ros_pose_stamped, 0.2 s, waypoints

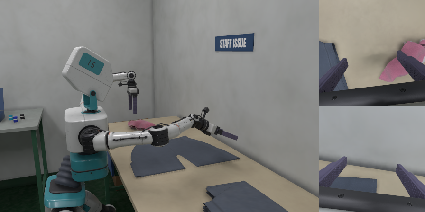R 819 -179 951, 91 3 -42, 4 -100 1, 128. L 400 435 1002, 0 0 -100, 0 100 0, 128. Base. Camera -23 -1431 1441, 31 93 -21, 95 -32 -2
right_pose: {position: {x: 0.8189, y: -0.1789, z: 0.9508}, orientation: {x: -0.842, y: -0.018, z: -0.539, w: 0.007}}
right_gripper: {position: 0.1280}
left_pose: {position: {x: 0.4002, y: 0.4348, z: 1.0015}, orientation: {x: -0.001, y: 1.000, z: 0.000, w: 0.000}}
left_gripper: {position: 0.1280}
base: {forward: 0.0000, left: 0.0000, turn_left: 0.000}

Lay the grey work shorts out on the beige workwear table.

right_pose: {position: {x: 0.8132, y: -0.1803, z: 0.9358}, orientation: {x: -0.857, y: -0.009, z: -0.516, w: 0.006}}
left_pose: {position: {x: 0.3995, y: 0.4348, z: 1.0019}, orientation: {x: -0.001, y: 1.000, z: 0.000, w: 0.000}}
base: {forward: -0.0005, left: 0.0001, turn_left: 0.000}
